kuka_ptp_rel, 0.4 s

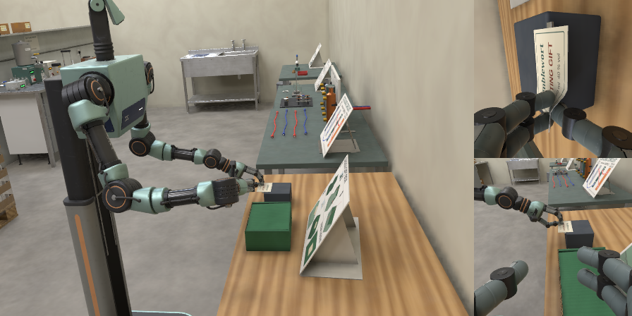R joints 17 17 81 89 -95 7, 505 -132 1040, -1 95 -31, 100 0 -1, 46, tips 0 -32 146, 12 31 147, -12 31 147. L joints -14 10 95 4 -22 1, 530 301 865, 86 2 -52, -52 9 -85, 0, tips 0 5 144, 12 -6 146, -12 -6 146. Torso joints 831. Base. Camera 733 -1478 1599, -16 93 -32, 99 14 -7

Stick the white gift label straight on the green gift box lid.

R: PTP_REL {A1 -0.29, A2 0.17, A3 0.41, A4 0.21, A5 0.08, A6 0.05}
R: GRIP(45.6)
L: PTP_REL {A1 0.08, A2 -4.06, A3 4.38, A4 -11.89, A5 -6.93, A6 0.80}
